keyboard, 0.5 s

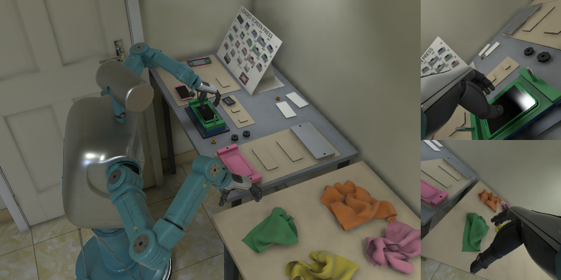R 69 1122 924, 0 100 0, 97 0 23, 96, tips 15 -12 123, 21 106 124, 4 106 125. L -30 1235 1569, 1 100 0, -92 1 -40, 40, tips 15 -19 124, 21 -74 125, 4 -74 125. Base. Camera 1318, -2 68 73, 100 2 0

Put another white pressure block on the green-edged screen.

B 109 -9 0.0
